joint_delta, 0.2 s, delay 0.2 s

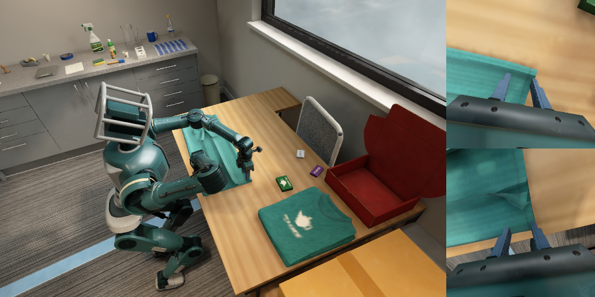R joints 119 25 -119 130 -79 62 95, 304 -75 817, 1 0 -100, 1 -100 0, 41. L joints 96 -7 -103 53 -76 83 -121, 526 -73 819, 0 0 -100, 1 -100 0, 42. Torso joints 259. Base. Camera 222 -914 1820, 17 72 -67, 95 -30 -8

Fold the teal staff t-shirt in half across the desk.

R498504496505491495505500 L496498499497498497500500
